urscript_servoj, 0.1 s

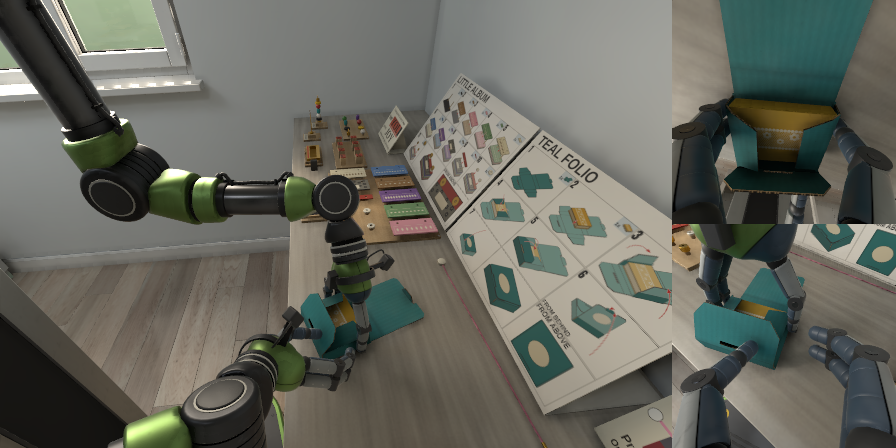R joints -11 -34 110 60 -55 24, 364 -69 856, 77 27 -58, 42 -90 14, 56, tips 0 -38 146, 12 35 146, -12 35 146. L joints -23 0 91 38 -77 116, 419 -2 820, -9 -1 -100, 8 -100 0, 107, tips 0 61 148, 12 -63 148, -12 -63 148. Torso joints 703. Base. Camera 295 -342 1346, 24 74 -63, 94 -33 -3
servoj([-0.1898, -0.5942, 1.9264, 1.0498, -0.9634, 0.4200]) # right
rq_move(143) # right
set_thumb([0.000, -0.038, 0.146]) # right
set_index([0.012, 0.035, 0.146]) # right
set_middle([-0.012, 0.035, 0.146]) # right
servoj([-0.4049, 0.0044, 1.5949, 0.6599, -1.3469, 2.0225]) # left
rq_move(39) # left
set_thumb([0.000, 0.061, 0.148]) # left
set_index([0.012, -0.063, 0.148]) # left
set_middle([-0.012, -0.063, 0.148]) # left
set_torso([0.703])
set_base([0.000, 0.000, 0.0000])

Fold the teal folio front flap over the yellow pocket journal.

servoj([-0.1722, -0.5715, 1.8786, 1.0898, -0.9503, 0.3857]) # right
rq_move(145) # right
set_thumb([0.000, -0.036, 0.146]) # right
servoj([-0.4042, 0.0044, 1.5937, 0.6634, -1.3489, 2.0199]) # left
rq_move(69) # left
set_thumb([0.000, 0.039, 0.150]) # left
set_index([0.012, -0.044, 0.151]) # left
set_middle([-0.012, -0.044, 0.151]) # left
set_base([0.000, 0.000, -0.0001])
